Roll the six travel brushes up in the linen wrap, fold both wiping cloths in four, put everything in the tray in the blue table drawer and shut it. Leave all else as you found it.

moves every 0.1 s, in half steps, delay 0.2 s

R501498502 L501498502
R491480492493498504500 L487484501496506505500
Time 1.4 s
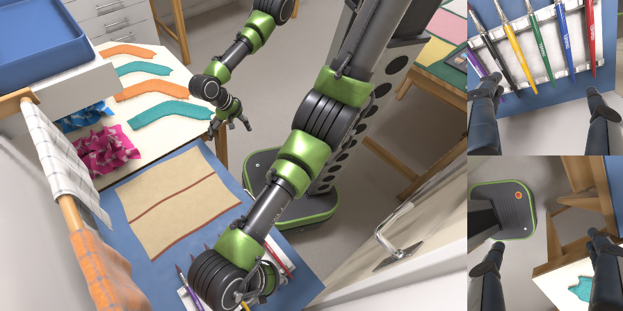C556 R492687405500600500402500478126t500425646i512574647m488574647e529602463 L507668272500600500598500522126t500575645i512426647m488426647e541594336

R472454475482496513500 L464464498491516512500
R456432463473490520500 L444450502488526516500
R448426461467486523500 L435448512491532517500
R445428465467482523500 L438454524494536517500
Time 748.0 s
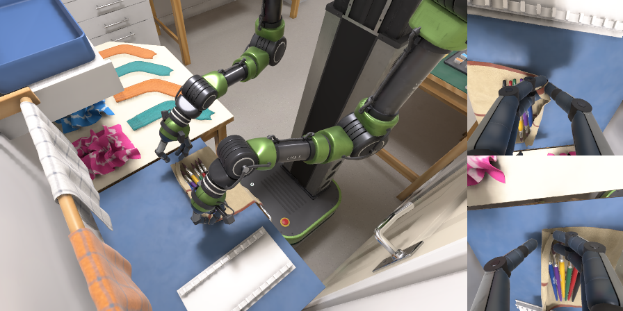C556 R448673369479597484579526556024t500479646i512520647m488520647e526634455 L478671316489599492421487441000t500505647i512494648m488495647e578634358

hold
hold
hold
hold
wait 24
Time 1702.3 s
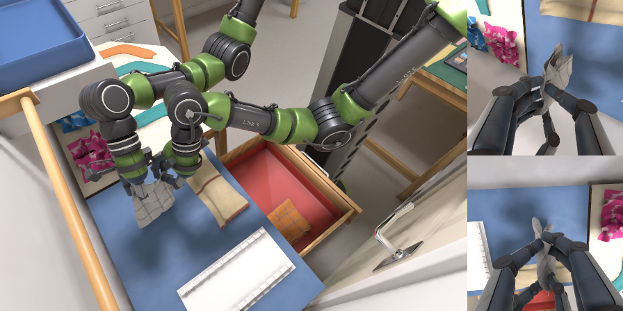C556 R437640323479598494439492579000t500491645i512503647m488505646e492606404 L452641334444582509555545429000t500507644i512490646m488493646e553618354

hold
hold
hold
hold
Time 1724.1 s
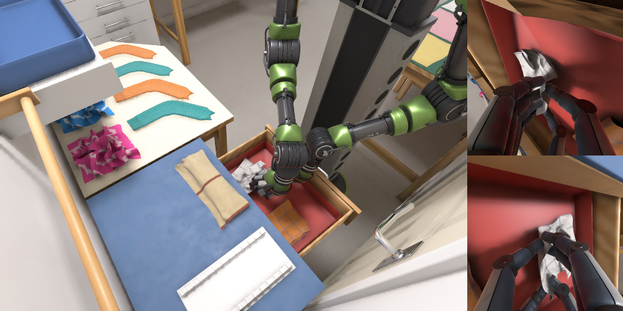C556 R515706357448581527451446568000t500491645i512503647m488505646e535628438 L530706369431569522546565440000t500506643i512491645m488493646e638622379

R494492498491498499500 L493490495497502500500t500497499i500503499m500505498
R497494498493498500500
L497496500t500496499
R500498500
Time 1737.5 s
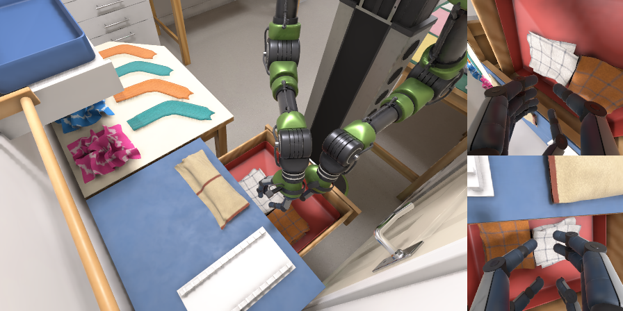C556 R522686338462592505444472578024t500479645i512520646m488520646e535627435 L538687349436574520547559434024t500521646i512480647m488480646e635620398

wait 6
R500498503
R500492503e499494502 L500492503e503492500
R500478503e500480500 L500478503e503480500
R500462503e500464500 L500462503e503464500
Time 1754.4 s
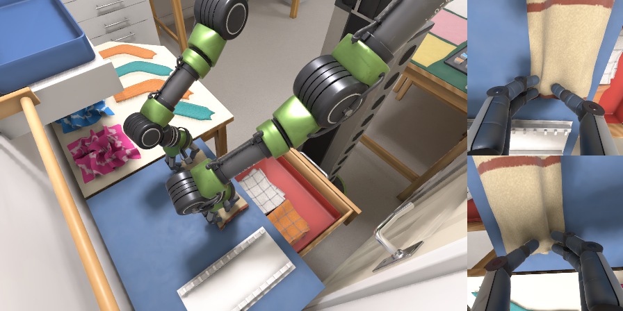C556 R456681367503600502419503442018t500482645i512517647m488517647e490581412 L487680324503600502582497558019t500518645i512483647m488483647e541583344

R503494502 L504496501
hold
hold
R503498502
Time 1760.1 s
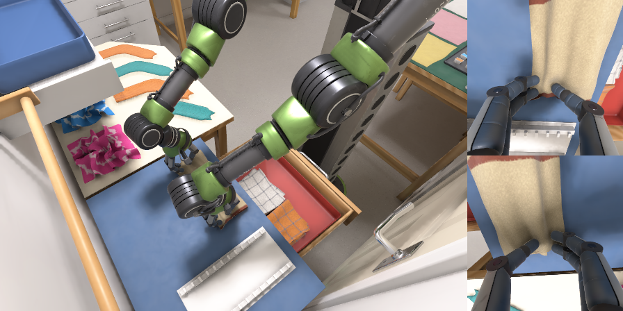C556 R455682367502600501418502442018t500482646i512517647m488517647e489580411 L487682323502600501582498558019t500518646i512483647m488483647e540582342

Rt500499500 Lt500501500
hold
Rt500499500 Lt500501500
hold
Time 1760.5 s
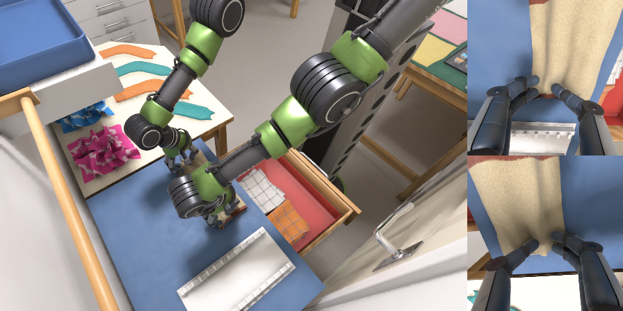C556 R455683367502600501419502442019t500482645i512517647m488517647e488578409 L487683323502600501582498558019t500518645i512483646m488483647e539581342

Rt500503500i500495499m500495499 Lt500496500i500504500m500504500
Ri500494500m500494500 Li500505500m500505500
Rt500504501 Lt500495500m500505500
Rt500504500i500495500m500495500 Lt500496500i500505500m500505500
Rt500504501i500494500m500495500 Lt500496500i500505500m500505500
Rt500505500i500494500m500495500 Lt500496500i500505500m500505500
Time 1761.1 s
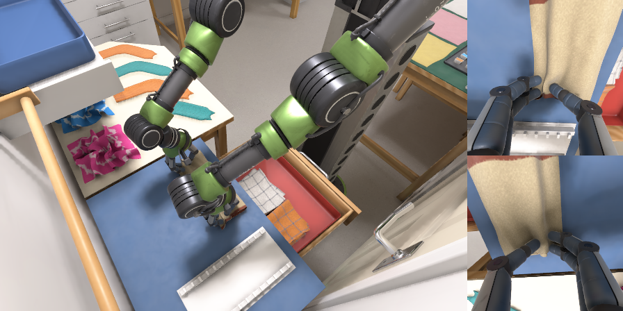C556 R455683367502600501418502442011t500484645i512512647m488512647e488578409 L487683323502600501582498558011t500515645i512487646m488487647e539581342

Rt500499500i500494500m500495500 Lt500496500i500505500m500505500
Ri500492499m500494500 Lt500496500i500505500m500505500
Rt500500499i500491498m500493499 Lt500501500i500506500m500506500
Ri500496498m500493499 Lt500501500i500506499m500506499
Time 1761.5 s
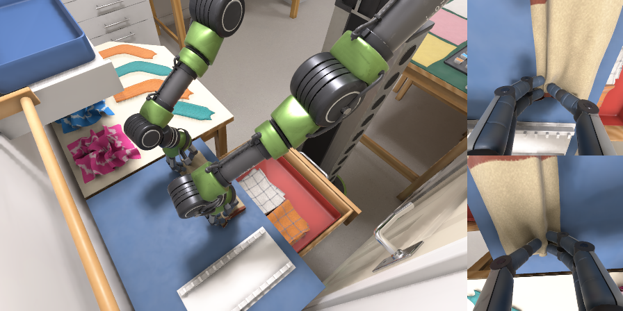C556 R455683367502600501418502442006t500486646i512509648m488508647e488578409 L487683323502600501582498558003t500511645i512491647m488492647e539581342

Rt500508497i500493496m500495497 Li500507499m500506499
Rt500514495i500489495m500491495 Lt500495498i500504498m500503498
Rt500519492i500485493m500488493 Lt500489496i500508496m500507496
Lt500483493i500512494m500511494
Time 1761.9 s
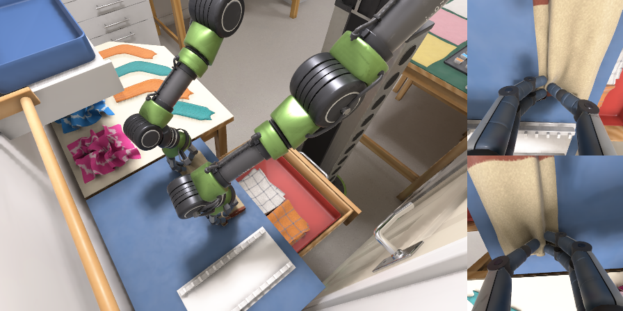C556 R455683367502600501418502442005t500484645i512506647m488504647e488578409 L487683323502600501582498558000t500512646i512495648m488496647e539581342

Rt500514495i500487494m500492496 Lt500484493i500512494
Rt500510497m500494497 Lm500510495
Rt500511496m500493496
Rt500510496m500493497
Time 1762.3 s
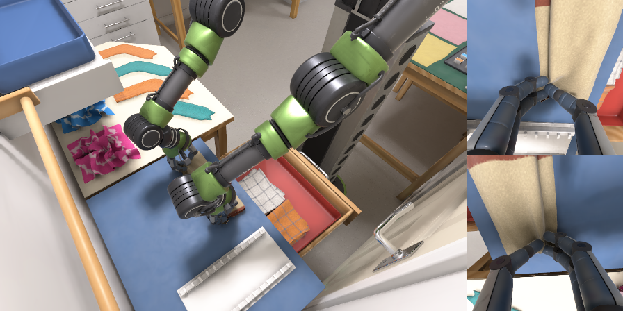C556 R455683367502600501418502442000t500489644i512506647m488501645e488579410 L487683323502600501582498558000t500507644i512496647m488499645e539581342

hold
Ri500488495
hold
Rt500509497i500489495m500494497
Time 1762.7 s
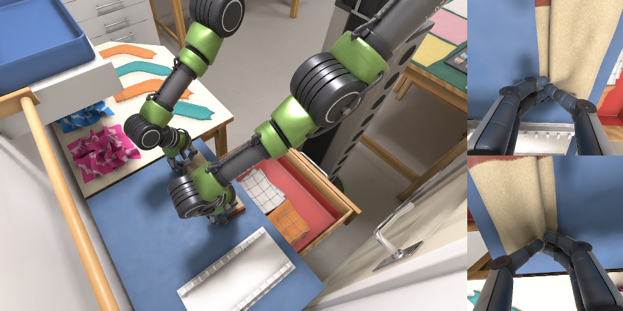C556 R455683367502600501418502442000t500489644i512506647m488502646e488579410 L487683323502600501582498558000t500507644i512496647m488499645e539581342

hold
Rt500509496i500488494
Rt500511495m500493496
Ri500487494m500492496
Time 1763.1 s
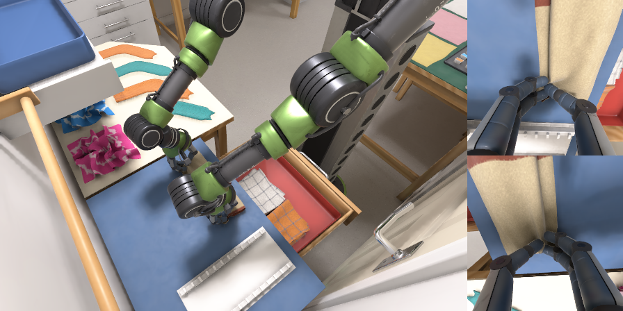C556 R455683367502600501418502442000t500488644i512506648m488502646e488579410 L487683323502600501582498558000t500507644i512496647m488499645e539581342

hold
Rt500512495i500486494
Ri500486493m500491495
Rt500501500i500495498m500499500
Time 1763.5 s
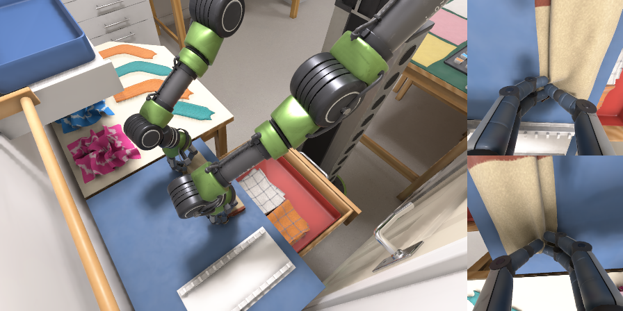C556 R455683367502600501418502442000t500489644i512506647m488502645e488579410 L487683323502600501582498558000t500507644i512496647m488499645e539581342

Rt500502499i500493497m500498499
Rt500503499
Rt500505499m500497499
Rt500506498i500492496m500496498
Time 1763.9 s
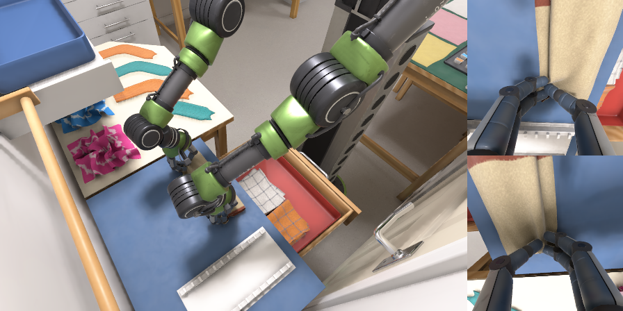C556 R455683367502600501418502442000t500488644i512506647m488502645e488579410 L487683323502600501582498558000t500507644i512496647m488499645e539581342

Ri500491496
Rt500507498m500495498
Rt500508497i500490495m500494497
Ri500489495
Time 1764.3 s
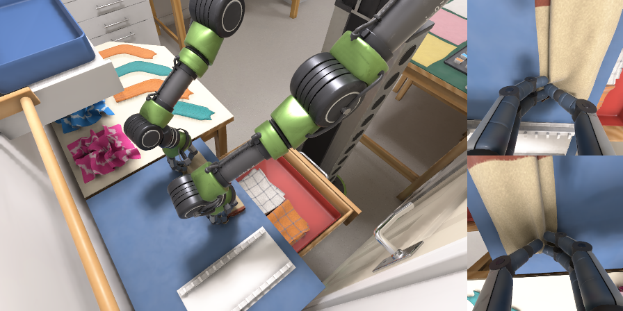C556 R455683367502600501418502442000t500488644i512506647m488502645e488579410 L487683323502600501582498558000t500507644i512496647m488499645e539581342

Rt500509496m500493497
Rt500510496i500488495
hold
Rt500510496i500488494m500492496
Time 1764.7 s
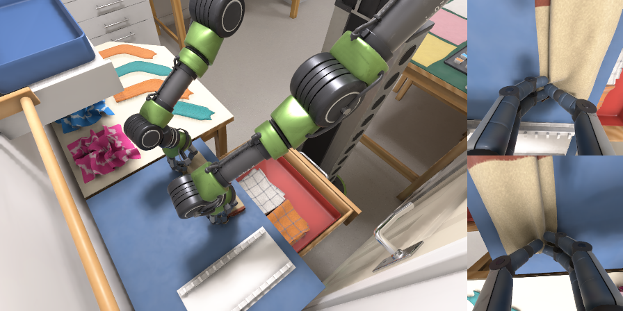C556 R455683367502600501418502442000t500488644i512506647m488501645e488579410 L487683323502600501582498558000t500507644i512496647m488499645e539581342

Rt500511495i500487494
R505496503t500512495m500491496 L504496501
R505490503i500486493m500491495 L504490501
R507484505 L506484502
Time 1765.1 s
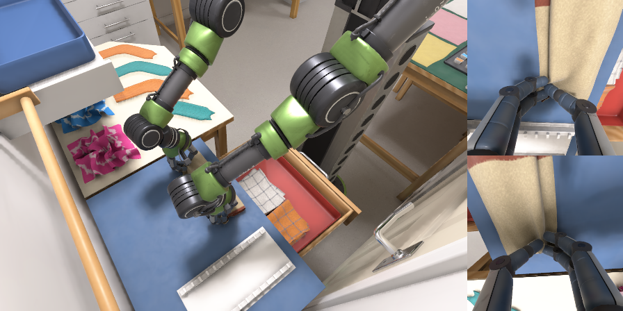C556 R455683367502600501418502442000t500488644i512506647m488501645e488579410 L487683323502600501582498558000t500507644i512496647m488499645e539581342

R507478507t500512495 L508478503i500512494
R507482507m500490495 L507480505
R505488506
hold
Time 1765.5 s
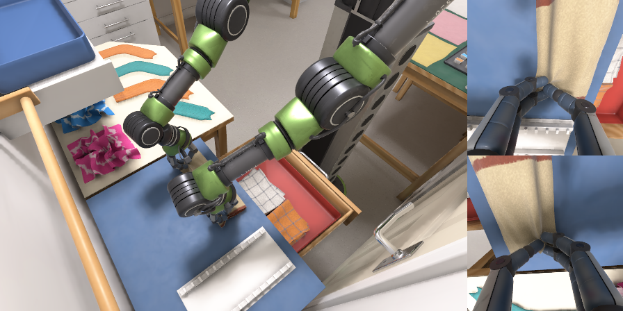C556 R455680367502600501419502442000t500489644i512502646m488502645e491583413 L488680323502600501582498558000t500506644i512496647m488500645e542584344

hold
hold
R503496502499500502500 L503496502499500502500
R505492503498500503500 L505492503498500503500
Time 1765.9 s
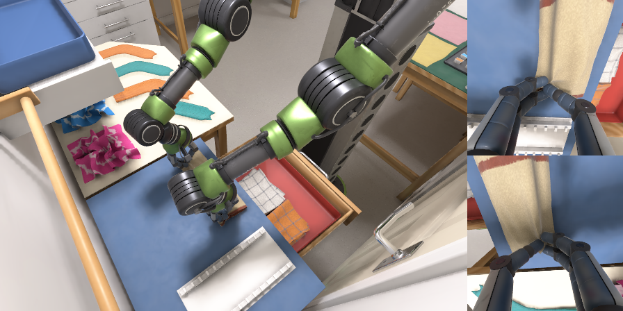C556 R456679368502600501418502442000t500489644i512502646m488502645e492584414 L488679323502600501582498558000t500506644i512496647m488500645e544585344

R508486506495500507500 L508486506495500507500
R508482506494500508500 L508482506494500508500
R510480507493500510500 L510480507493500510500
R510480507493500510500 L510480507493500510500
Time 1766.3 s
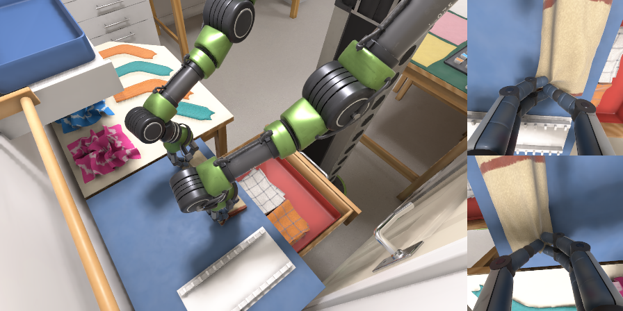C556 R456678368499600499418499442000t500489644i512502646m488502645e495587417 L488678324499600499582501558000t500506643i512496647m488500645e547588346

R508484506494500508500 L508484506494500508500
R507488505 L507488505
R502492504 L503492502
R500496503499500502500 L502496501499500502500
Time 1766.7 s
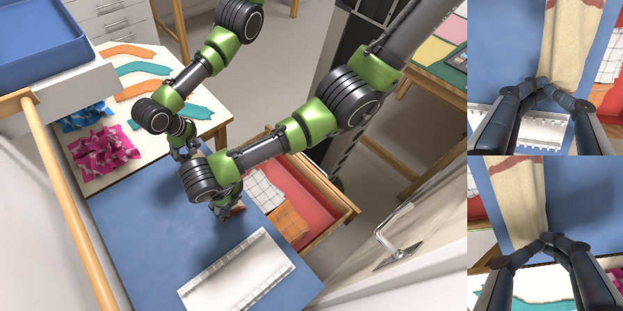C556 R457675369494600495419492442000t500489644i512502646m488502645e501592423 L489675324494600495581508558000t500506643i512496646m488500645e555593350

L502498501
hold
R503498502
hold
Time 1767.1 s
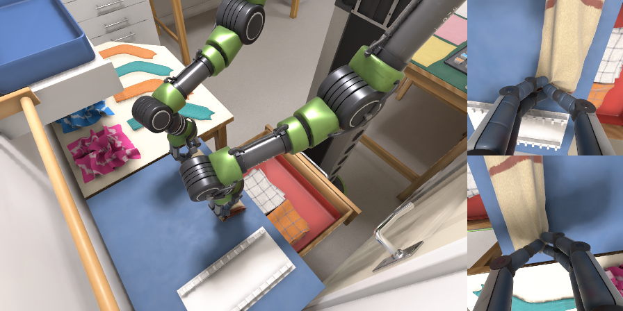C556 R457674369493600495419491442000t500489644i512502646m488502645e502593424 L490674324493600495581509558000t500505643i512496646m488500645e556594350

hold
hold
hold
hold
hold
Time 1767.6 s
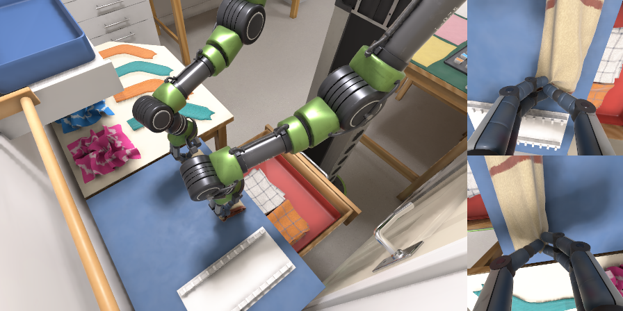C556 R457674369493600495419491442000t500489644i512502646m488502645e502593425 L490674325493600495581509558000t500505643i512496646m488500645e556594351

R503498502 L503500502
R507500505 L507500505
R511500508499500502500 L511500508499500502500
R515500510498500503500 L515500510498500503500
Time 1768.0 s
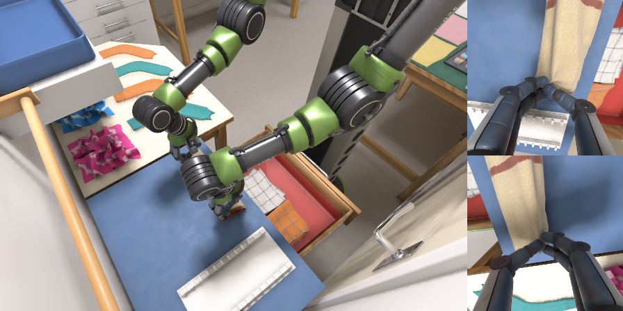C556 R458674369493600495419491442000t500489644i512502646m488502645e502593425 L490674325493600495581509558000t500505643i512496646m488500645e556594351

R516500511 L518500513
R516500511498500503500 L516500511498500503500
R515500510 L513500509
R510500507 L510502507
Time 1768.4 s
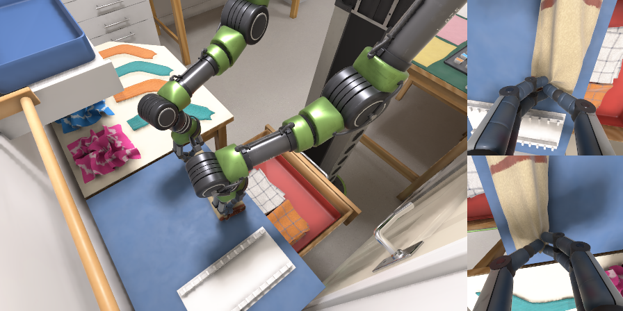C556 R460675371491599493419489442000t500489644i512502646m488502645e506596428 L492675327491599494581511557000t500505643i512496646m488500645e561596353

R507500505499500502500 L507500505499500502500
hold
hold
hold
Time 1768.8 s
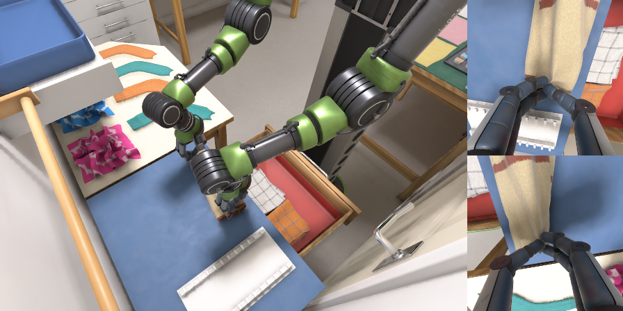C556 R461675372490599493419488443000t500489644i512502646m488502645e507597429 L493675327490599493581512557000t500505643i512496646m488500645e562597354

R500500500501500498500 L500500500501500498500
R498502499502500497500 L497504498502500497500
R495504497503500495500 L493508495503500495500
R493504495505500493500 L493512495505500493500
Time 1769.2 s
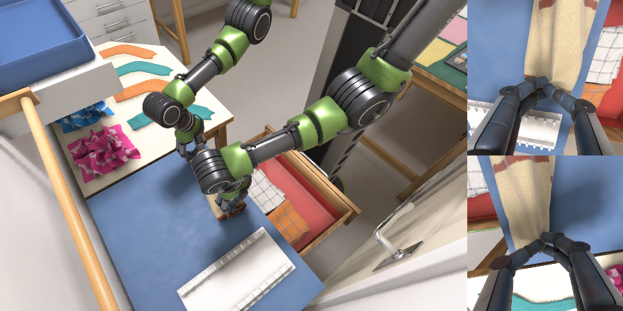C556 R461675372491599493419489443000t500489644i512502646m488502645e507596429 L493675327491599494581511557000t500505643i512496646m488500645e562597353

R493506495506500492500 L491514496506500492500
R492506494506500492500 L491514496507500490500
R492506497506500492500 L488514496507500490500
R492504497505500493500 L491512496507500490500
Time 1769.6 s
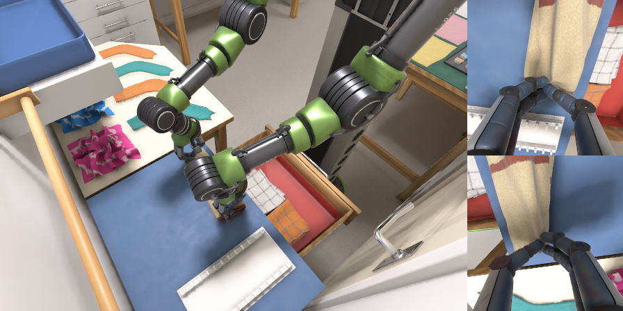C556 R460676371496600497419495442000t500489644i512502646m488502645e502593425 L492678326496600497581505558000t500505643i512496646m488500645e555593350

R495504497505500493500 L492508497
R497502498 L497504498503500495500
L500502500
L502500501
